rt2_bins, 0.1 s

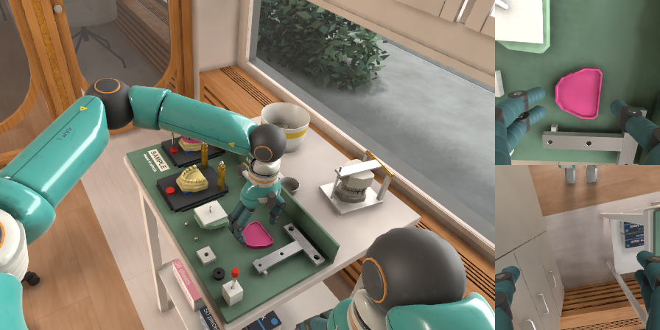R 436 -55 1081, 0 0 -100, 0 100 0, 126, tips 0 -75 146, 12 74 147, -12 74 147. L 514 319 918, 0 -1 -100, 99 14 0, 73, tips 0 46 146, 12 -44 147, -12 -44 147. Camera 238 -143 1553, 35 68 -65, 91 -40 7

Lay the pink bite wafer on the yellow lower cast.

0 128 128 128 128 128 128 0 128 128 128 128 128 128 128 128 128 128 128 122 128 128 128 109 128 128 128 128 128 128 128 128 128
